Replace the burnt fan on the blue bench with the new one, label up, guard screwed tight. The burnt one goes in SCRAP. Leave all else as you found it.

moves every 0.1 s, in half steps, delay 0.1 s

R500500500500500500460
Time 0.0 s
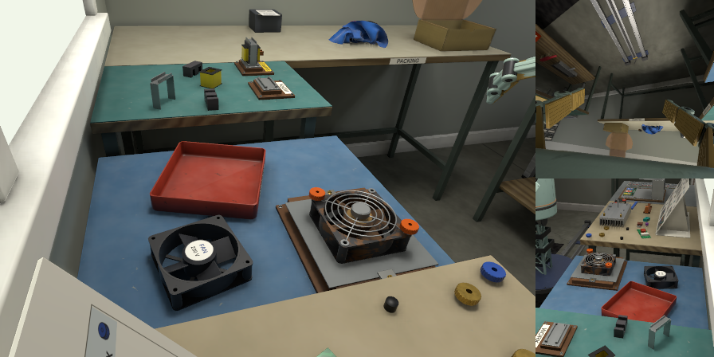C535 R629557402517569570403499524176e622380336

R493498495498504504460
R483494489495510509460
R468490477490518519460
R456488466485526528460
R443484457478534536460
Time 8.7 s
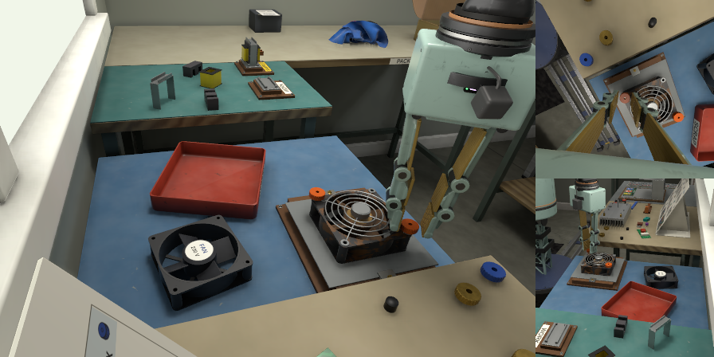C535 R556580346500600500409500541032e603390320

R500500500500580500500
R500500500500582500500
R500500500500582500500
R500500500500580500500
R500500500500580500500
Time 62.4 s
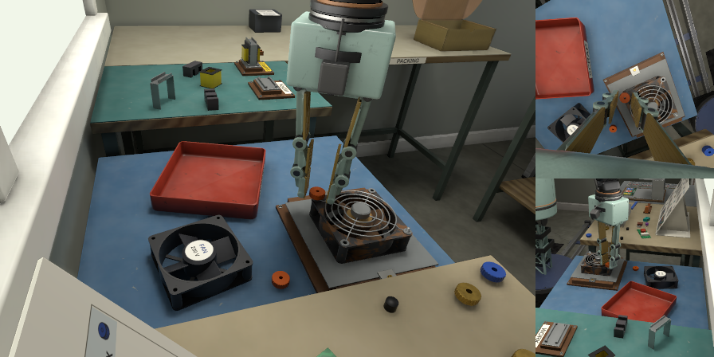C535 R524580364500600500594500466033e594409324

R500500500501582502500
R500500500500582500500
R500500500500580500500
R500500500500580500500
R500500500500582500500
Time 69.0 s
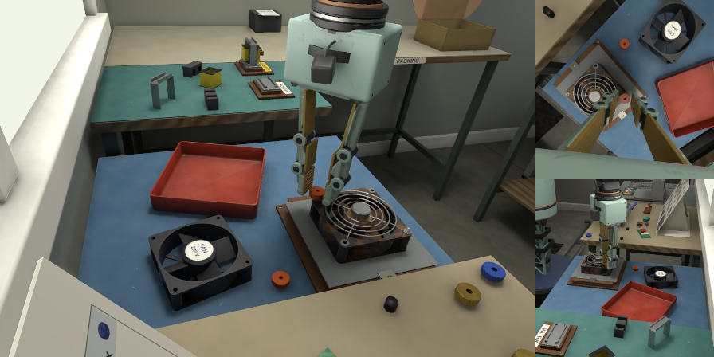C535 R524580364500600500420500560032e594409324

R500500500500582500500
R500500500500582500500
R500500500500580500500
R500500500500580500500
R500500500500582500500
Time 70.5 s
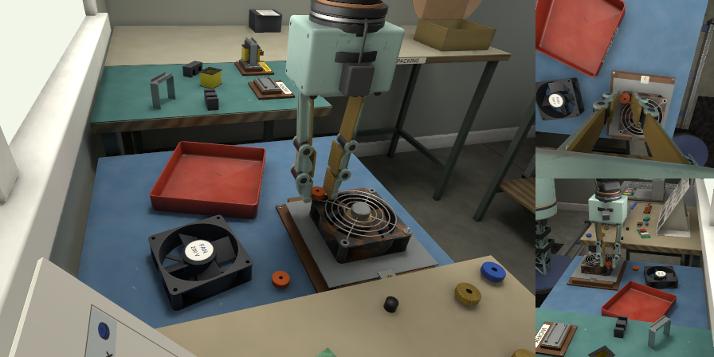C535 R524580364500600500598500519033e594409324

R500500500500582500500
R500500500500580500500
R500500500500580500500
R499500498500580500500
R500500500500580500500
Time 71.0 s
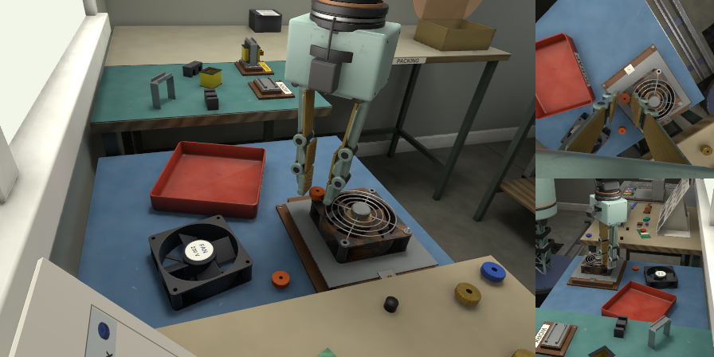C535 R524580364500600500584500445032e594409324

R500500500500582500500
R500502500500582500500
R500500500500580500500
R500500500500580500500
R500500500501582502500
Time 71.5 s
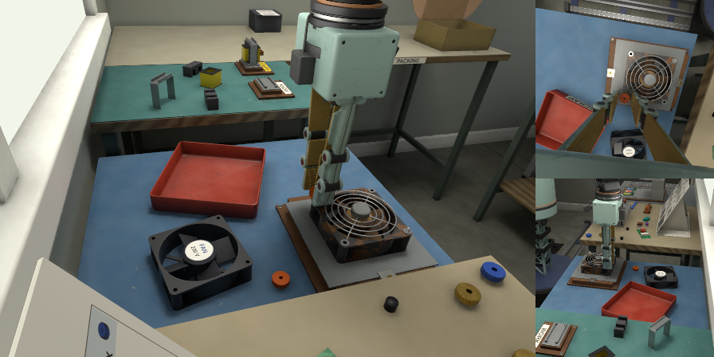C535 R524580364500600500522500403032e594409324

R500500500501580502487
R500500500500554500500
hold
R500500500500476500500
R502500499500440500500
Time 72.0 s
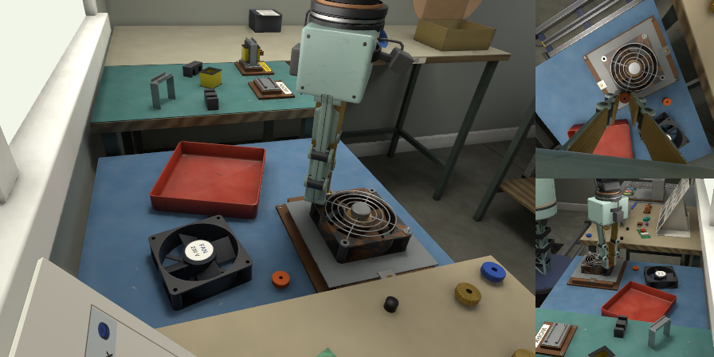C535 R524581364500600500470500405023e594409324

R502500499500422500500
R502500499500418500500
R502498499500418500500
R500498500500420500500
R500498500500418500500
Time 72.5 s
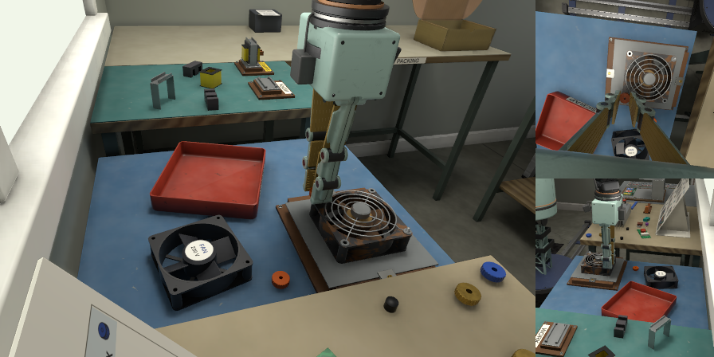C535 R524581364500600500533500406023e594409324

R500498500502418499500
R500498500502418499500
R500498500500420500500
R500498500500420500500
R500498500500418500500
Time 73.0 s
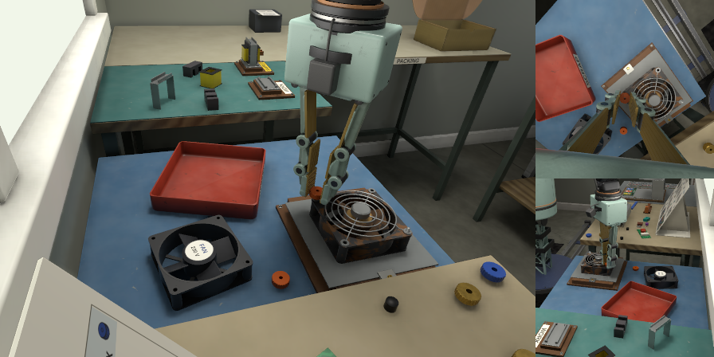C535 R524581364500600500589501455023e594409324

R500496500502418499500
R500496500502418499500
R500496500502420499500
R500496500500420500500
R500496500499418498500
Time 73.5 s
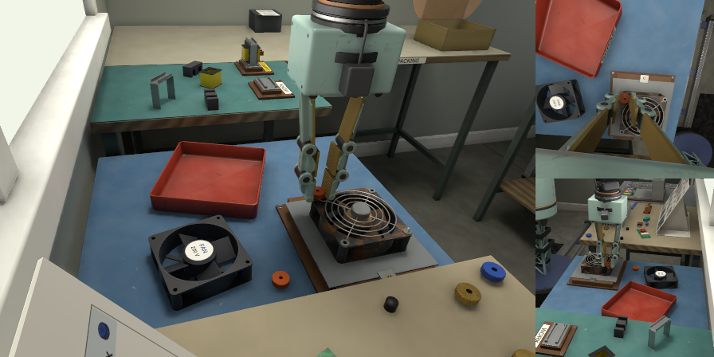C535 R524581364500600501595500530023e594409324

R500496500500418500500
R500496500500420500500
R500496500500420500500
R499494498502420499500
R499494498501418502500
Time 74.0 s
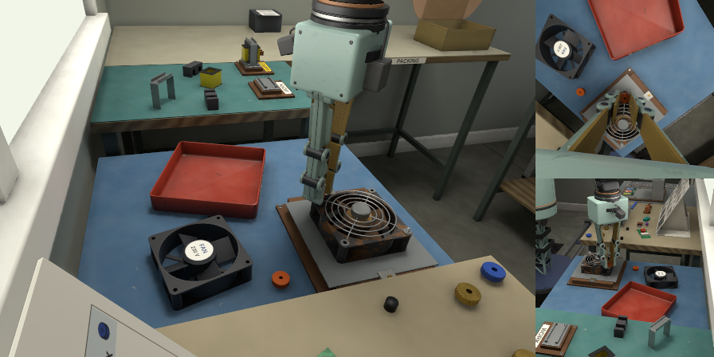C535 R524580364500600500548500588023e594409325

R499494498500418500500
R500494500500418500500
R499494498500420500500
R499494498500420500500
R499494498500420500500
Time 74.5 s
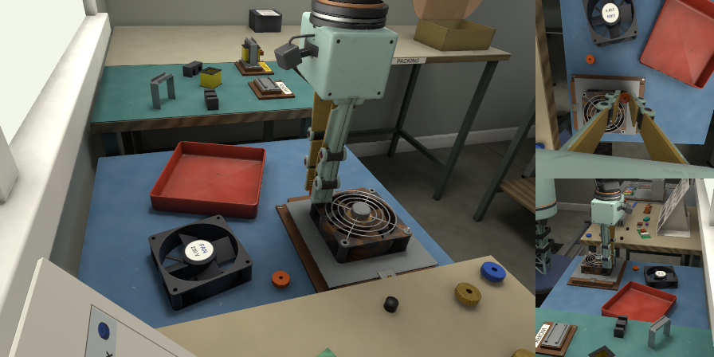C535 R524580364500600500473500596023e594409324

R499494498500418500500
R499494498500418500500
R499494498500418500500
R499492498498420501500
R499492498498420501500
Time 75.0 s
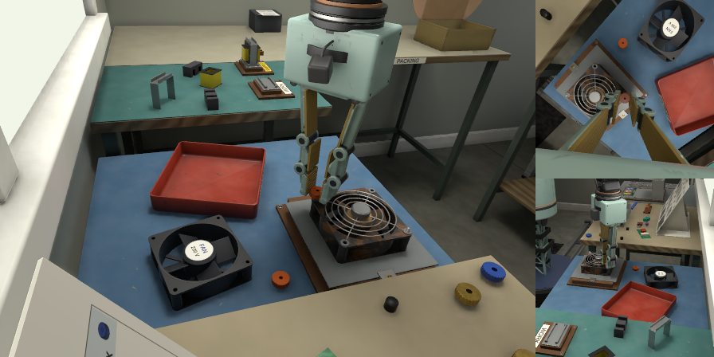C535 R524580364500600501410500544023e594409324

R499492498500418500500
R500492497500418500500
R500492497500418500500
R500492497500418500500
R500492497500420500500
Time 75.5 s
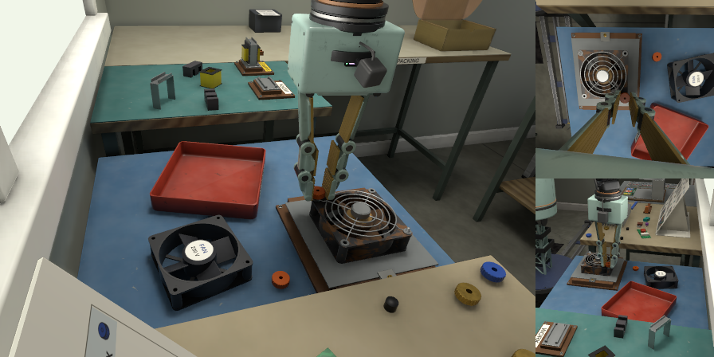C535 R524580364500600501403500476023e594409324

R500492497499420498500
R500492497499434498500
R500492497500466500500
hold
hold
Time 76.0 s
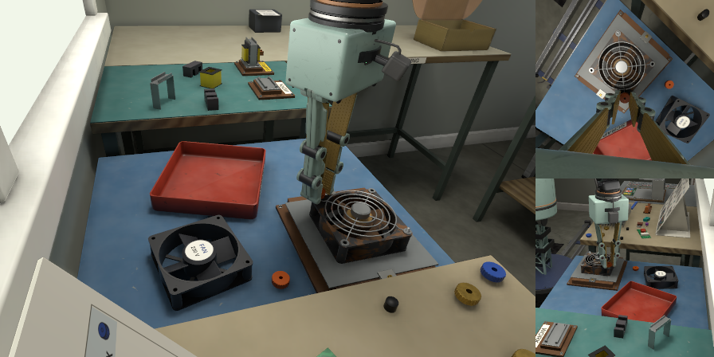C535 R524580364500600501434501425023e594409324

R500496500499502498510
R502500499497510500500
R500502497498538501500
R502502499500568500500
R500502500500582500500
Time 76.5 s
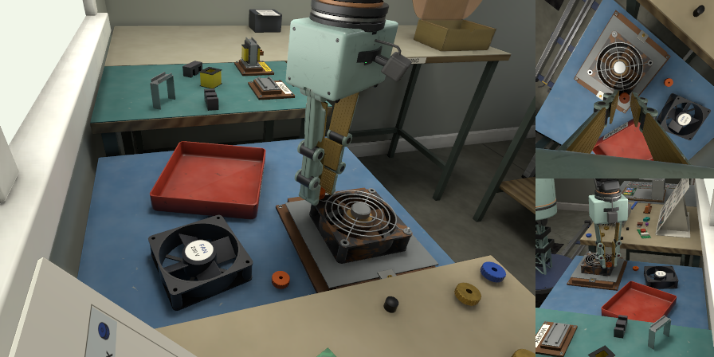C535 R524580364500600500425500433033e594409324

R500502500500584500500
R500500500500582500500
R500500500500582500500
R500500500500572500486
R500502500500538500500
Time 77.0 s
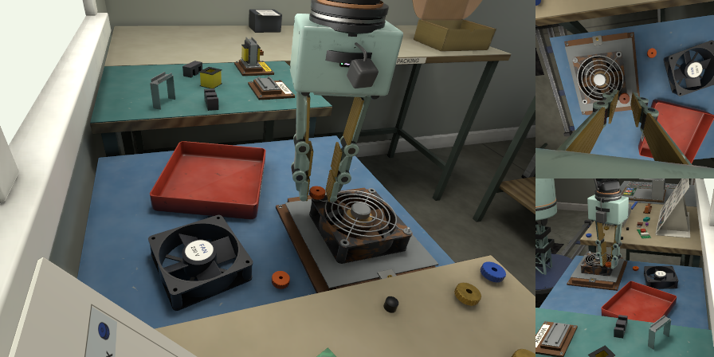C535 R524580364500600500401500512033e594409324

R500500500500498500500
R500498500500456500500
R500496500500430500500
R500496500500420500500
R500496500500418500500
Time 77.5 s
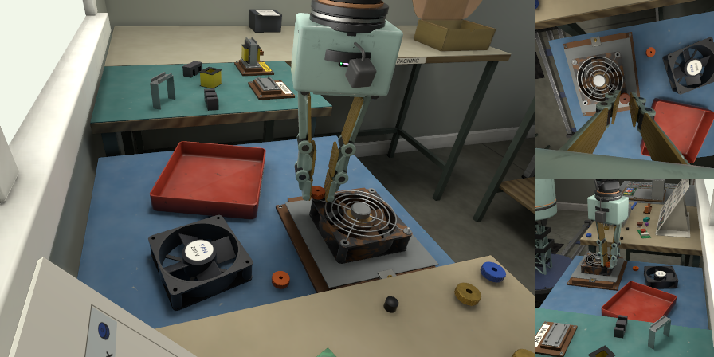C535 R524580364500600500400500493023e594409324

R500494500500418500500
R500492500500416500500
R500492500500432500500
R500498500500466500500
hold
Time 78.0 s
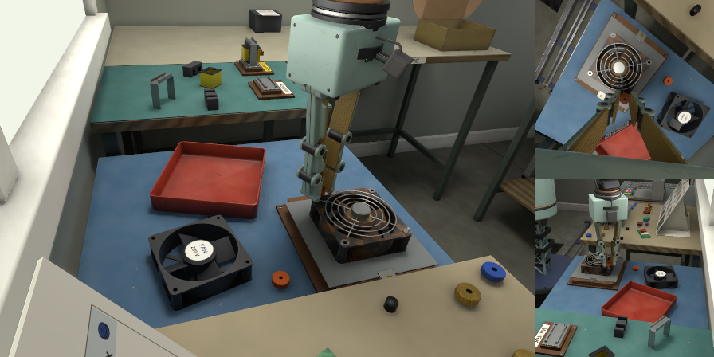C535 R524579364500600500431500428023e595408324

R500500500
hold
R500494500500504500500
R500480500500512500500
R495470497497526500500
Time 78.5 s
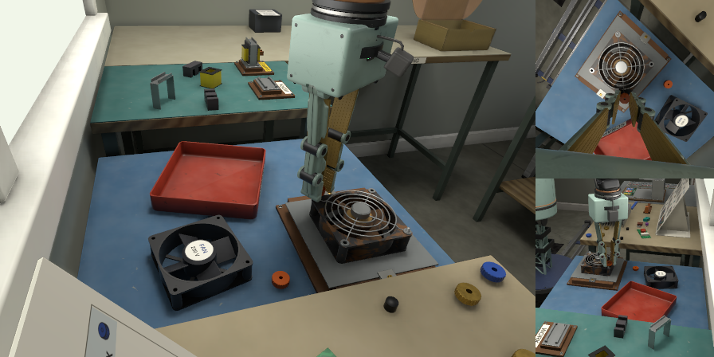C535 R524578364500600500431500428023e595407324

R481468493497544500500
R463476487499560498500
R449484483502568499500
R444498479503570500500
R444506479501570502500
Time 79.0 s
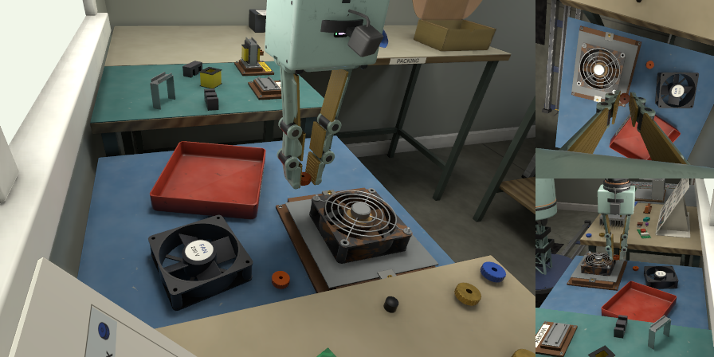C535 R514572360500600500403500474023e592409320

R448518481500570503500
R457530486501572504500
R468542487501574504500
R477550491501574504500
R485556494500572503500
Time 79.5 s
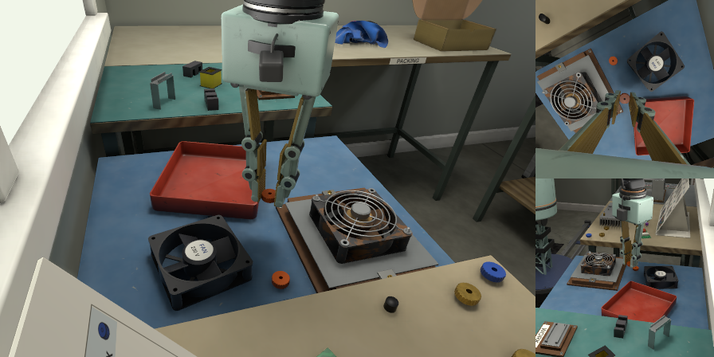C535 R503581356500600500409500541023e586420317

R492562496500570503500
R494558500501560502500
R497546500501544502500
R500534500501528502500
R500528500500514500500
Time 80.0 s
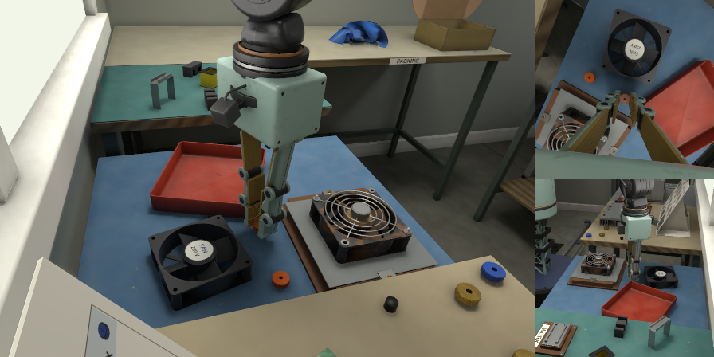C535 R502594356500600500438500578023e582430318

R500518500
hold
hold
hold
R500500500500500500518
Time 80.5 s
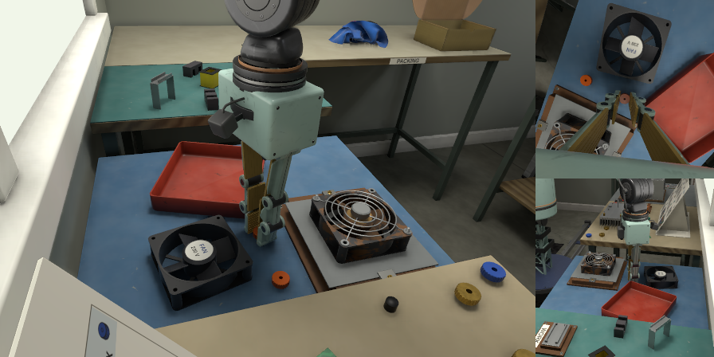C535 R502597356500600500440500580023e582433318

hold
hold
hold
hold
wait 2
R500486500498500501500
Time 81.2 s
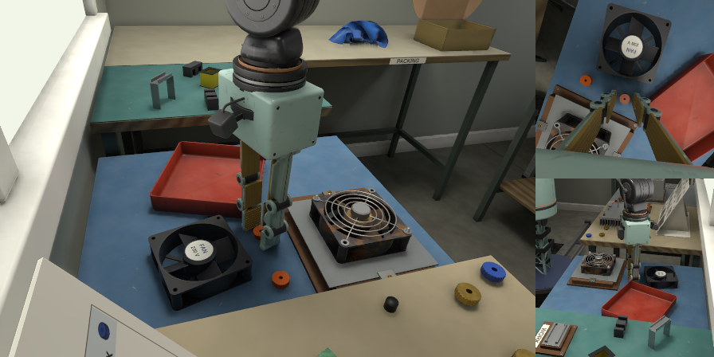C535 R502597356500600500441500580041e582433318

R500470500495502504505
R500454500491504511500
R502446499487506516500
R507430499485508523500
R513420500486512527500
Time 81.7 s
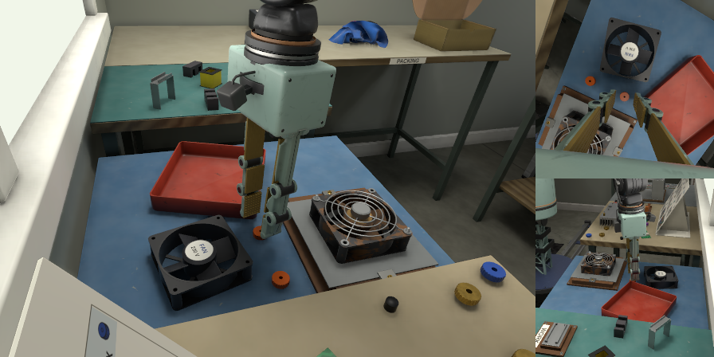C535 R502588356493600495443500582046e586424321

R527422501490514529500
R538432499492516528500
R557448499494516521500
R571462500496516514500
R584478500494514508500
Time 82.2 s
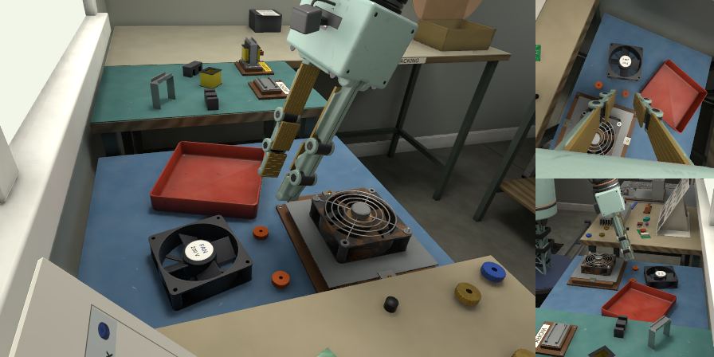C535 R510570355468594492455492589046e601398325

R594492500491514502500
R595508498489512499500
R588518496486510499500
R574524498486510502500
R543530498490506503500
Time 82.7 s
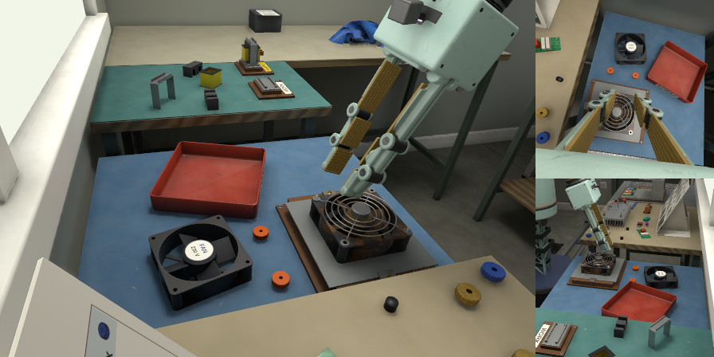C535 R534568355462592491468495594046e612387330

R519526497493504504500
R505514496
hold
hold
hold
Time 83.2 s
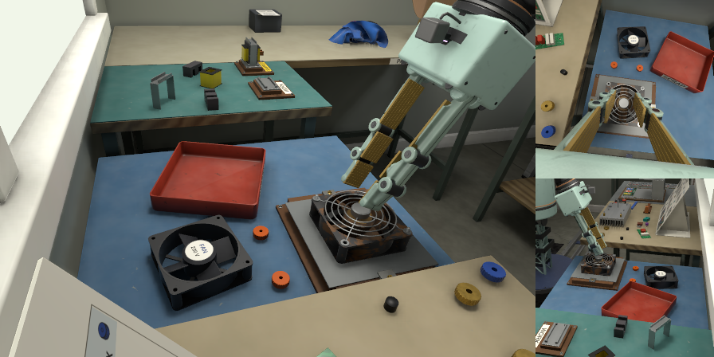C535 R540573355458590488471500596046e614389336

R500514500
R500526500
R500534500
R500528500
R500516500
